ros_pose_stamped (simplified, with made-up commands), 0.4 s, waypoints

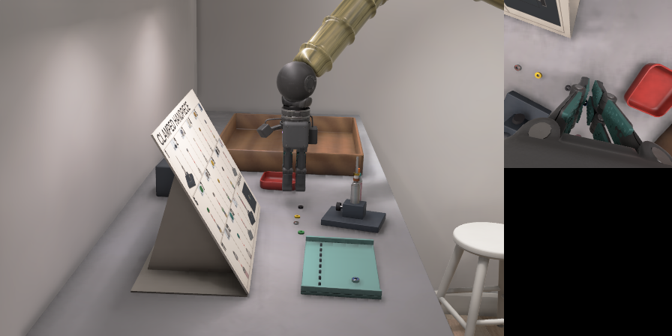R 679 -463 48, -1 0 -100, -24 -97 0, 8. Camera 1080 919 497, -21 -94 -28, -98 21 2
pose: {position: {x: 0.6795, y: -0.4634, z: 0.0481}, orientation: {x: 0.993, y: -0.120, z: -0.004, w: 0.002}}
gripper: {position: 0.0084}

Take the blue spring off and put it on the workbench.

pose: {position: {x: 0.6796, y: -0.4633, z: 0.0181}, orientation: {x: 0.992, y: -0.126, z: -0.002, w: 0.001}}
gripper: {position: 0.0071}
